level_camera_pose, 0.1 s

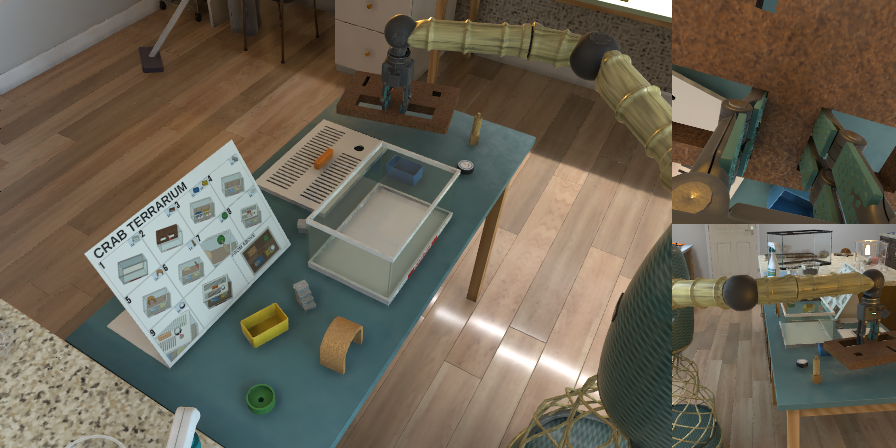R 169 992 1469, 0 100 0, 95 0 -31, 39. Base. Camera 1102, 0 71 71, 100 0 0
R542748617500600500595500469039 B500500500

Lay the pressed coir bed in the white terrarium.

R542738608500600500598500482029
